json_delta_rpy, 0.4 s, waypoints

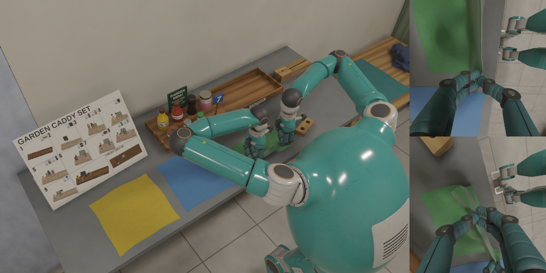R 328 -57 891, -1 1 -100, -97 26 1, 0, tips 0 -6 146, 12 5 147, -12 5 146. L 331 94 892, 0 0 -100, -100 0 0, 0, tips 0 6 145, 12 -3 148, -12 -3 146. Base. Camera -344 795 2074, 55 -38 -74, -57 -82 0

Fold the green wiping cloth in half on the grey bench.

{"right": {"position": {"x": 41.2, "y": -0.6, "z": 53.5}, "rotation": {"roll": -0.3, "pitch": -0.1, "yaw": 1.2}, "thumb": {"thumb_x": 0.0, "thumb_y": 31.3, "thumb_z": -21.5}, "index": {"index_x": 0.0, "index_y": -24.7, "index_z": -14.5}, "middle": {"middle_x": 0.0, "middle_y": -23.6, "middle_z": -13.7}}, "left": {"position": {"x": 40.4, "y": 0.9, "z": 53.2}, "rotation": {"roll": 0.1, "pitch": 0.0, "yaw": -0.1}, "thumb": {"thumb_x": 0.0, "thumb_y": -30.9, "thumb_z": -20.6}, "index": {"index_x": 0.0, "index_y": 26.7, "index_z": -15.8}, "middle": {"middle_x": 0.0, "middle_y": 21.9, "middle_z": -12.9}}, "base": {"forward": 0.2, "left": 0.0, "turn_left": 0.0}}
